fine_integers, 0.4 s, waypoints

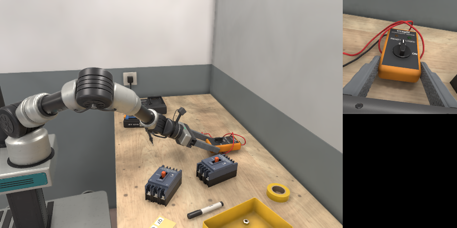R 724 -58 35, 89 -7 -46, -8 -100 0, 76. Camera 258 -973 617, 27 88 -40, 96 -29 0
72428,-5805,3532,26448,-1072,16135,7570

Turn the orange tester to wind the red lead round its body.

72705,-6075,2533,26510,-1117,16035,6567
